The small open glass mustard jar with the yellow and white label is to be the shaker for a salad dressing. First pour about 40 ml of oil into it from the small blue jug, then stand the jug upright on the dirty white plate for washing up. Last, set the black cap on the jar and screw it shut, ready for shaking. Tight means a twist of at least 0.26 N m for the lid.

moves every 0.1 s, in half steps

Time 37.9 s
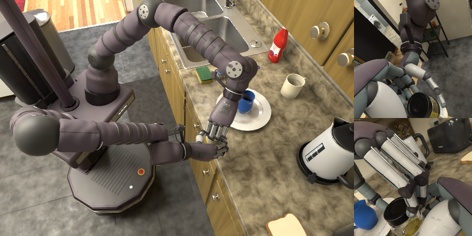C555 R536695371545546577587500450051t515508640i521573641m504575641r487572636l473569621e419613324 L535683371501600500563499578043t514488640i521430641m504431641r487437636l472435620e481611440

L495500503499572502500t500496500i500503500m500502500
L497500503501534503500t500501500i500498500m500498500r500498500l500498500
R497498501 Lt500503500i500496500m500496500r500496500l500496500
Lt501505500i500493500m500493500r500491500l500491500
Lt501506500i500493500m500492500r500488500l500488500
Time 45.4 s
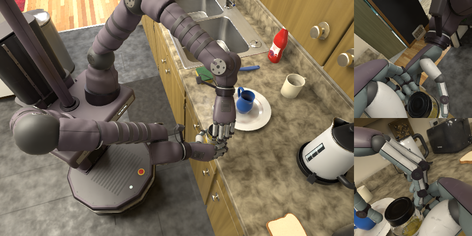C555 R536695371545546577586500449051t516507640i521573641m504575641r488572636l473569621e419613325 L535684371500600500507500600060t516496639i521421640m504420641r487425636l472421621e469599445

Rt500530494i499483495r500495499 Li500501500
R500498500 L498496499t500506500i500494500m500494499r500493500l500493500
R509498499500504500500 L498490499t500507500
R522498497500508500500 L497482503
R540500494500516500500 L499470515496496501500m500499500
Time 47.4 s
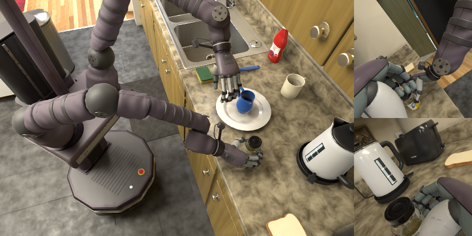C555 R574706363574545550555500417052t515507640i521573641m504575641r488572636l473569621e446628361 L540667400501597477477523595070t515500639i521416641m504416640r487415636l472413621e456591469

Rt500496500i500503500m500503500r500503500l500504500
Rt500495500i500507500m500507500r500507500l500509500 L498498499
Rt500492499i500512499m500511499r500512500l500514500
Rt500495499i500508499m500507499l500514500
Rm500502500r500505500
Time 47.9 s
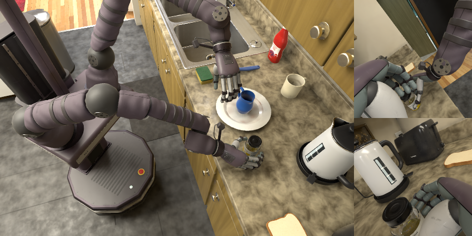C555 R574707363574545550555500417070t516499640i521584641m504584641r487583636l473582621e446628361 L540667400501597477477523595070t515500639i521416641m504416640r487415636l472413621e456591469

Rt499501500
Ri500499500
hold
hold
R498498499
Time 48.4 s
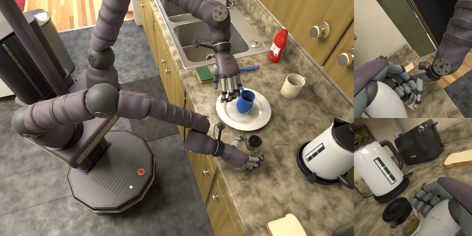C555 R574707363574545550555500417070t515499639i521584640m504584641r487585636l473588621e446628361 L540667400501597477477523595070t515500639i521416641m504416640r487415636l472413621e456591469

hold
L494498498
L495498496
hold
hold
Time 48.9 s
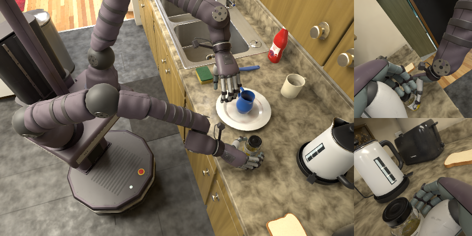C555 R574707363574545550555500417070t514499639i521584640m504584641r487585636l473588621e446628361 L540667400501597477477523595070t515500639i521416641m504416640r487415636l472413621e456591469

hold
R493494496t501495500i500505500m500505499r500505500l500505500
R487488494
R477476486m500504500
R467462479t500499500
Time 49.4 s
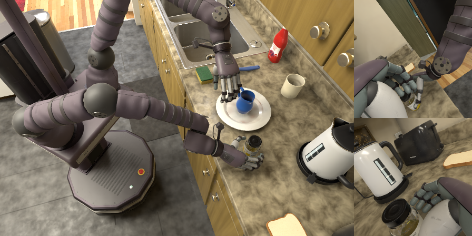C555 R573705363574545550555500417079t515495640i521589640m504589640r487590636l473592621e445626360 L540667400501597477477523595070t515500639i521416641m504416640r487415636l472413621e456591469

R457448471
R450434467
R447422468
R447416468500500500500
R451420471
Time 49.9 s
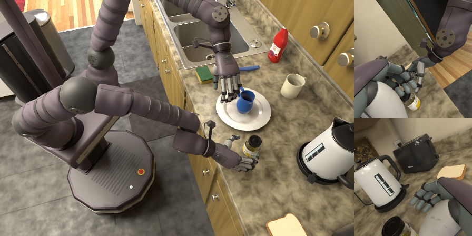C555 R563691356574545549555500417080t515495640i521589640m504589641r487590636l473592621e435612354 L540667400501597477477523595070t515500639i521416641m504416640r487415636l472413621e456591469

R456430473
R467448479
R478462484
R487480494
hold
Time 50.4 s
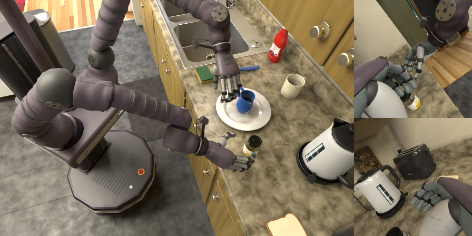C555 R556680352574545549555500417080t515495640i521589640m504589641r487590636l473592621e426604352 L540667400501597477477523595070t515500639i521416641m504416640r487415636l472413621e456591469

R496496499
hold
hold
hold
hold
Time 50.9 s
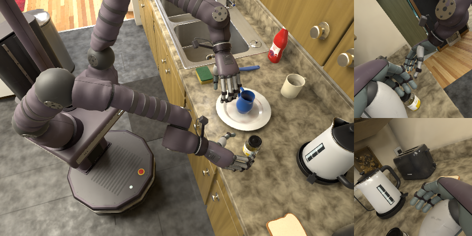C555 R556680352574545549555500417080t515495640i521589640m504589641r487590636l473592621e426604352 L540667400501597477477523595070t515500639i521416641m504416640r487415636l472413621e456591469

R496498499
hold
hold
hold
hold
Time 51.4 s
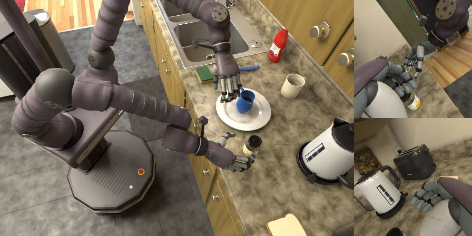C555 R556680352574545549555500417080t515495640i521589640m504589641r487590636l473592621e426604352 L540667400501597477477523595070t515500639i521416641m504416640r487415636l472413621e456591469

hold
hold
hold
hold
hold
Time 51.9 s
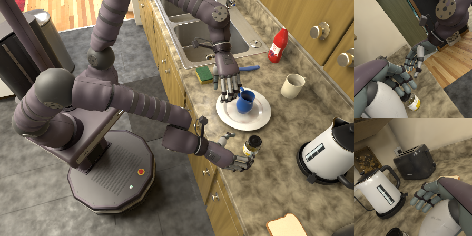C555 R556680352574545549555500417080t515495640i521589640m504589641r487590636l473592621e426604352 L540667400501597477477523595070t515500639i521416641m504416640r487415636l472413621e456591469

hold
hold
hold
hold
hold
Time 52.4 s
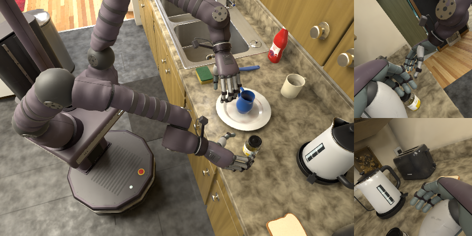C555 R556680352574545549555500417080t515495640i521589640m504589641r487590636l473592621e426604352 L540667400501597477477523595070t515500639i521416641m504416640r487415636l472413621e456591469

done
